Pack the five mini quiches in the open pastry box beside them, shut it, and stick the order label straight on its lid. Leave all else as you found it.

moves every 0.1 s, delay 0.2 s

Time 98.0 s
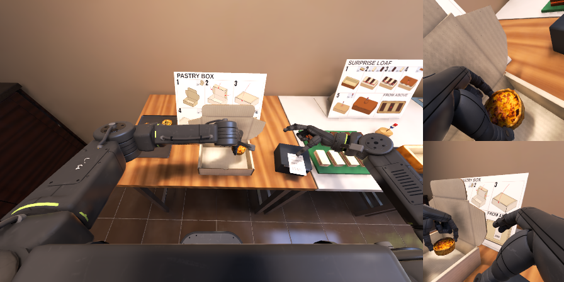C553 R574598328422562496475474593081t513489603i520589604m505590605r492534556l482533550e618583235 L526616334512599495465499406034t513494604i513433605m505462553r492465547l482465543e436571306 E500553

hold
L501510503
L503521506
L505532509
L506537510
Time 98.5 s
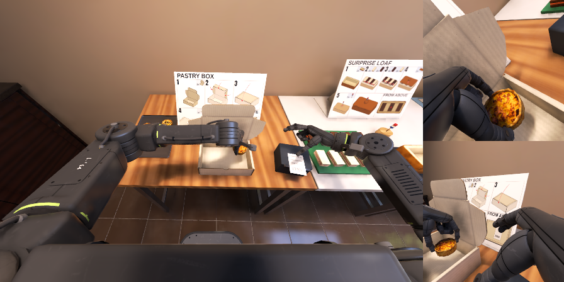C553 R574598328422562496475474593081t513489603i520589604m505590605r492534556l482533550e618583235 L527617335513599495465500407034t513494604i513433605m505462553r492465547l482465543e437571307 E500553

L505536508
L504533505
L501529502e507511495
L500524500
L499516500
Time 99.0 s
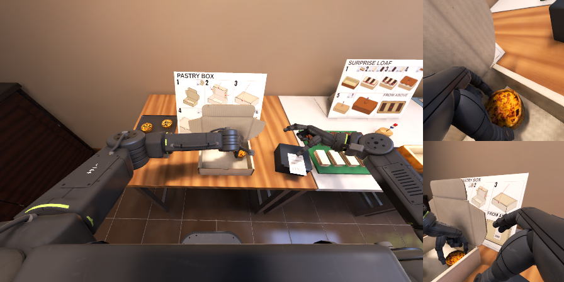C553 R574598328422562496475474593081t513489603i520589604m505590605r492534556l482533550e618583235 L529630338513599495465500407034t513494604i513433605m505462553r492465547l482465543e440578304 E500553

hold
hold
L499501499
hold
hold
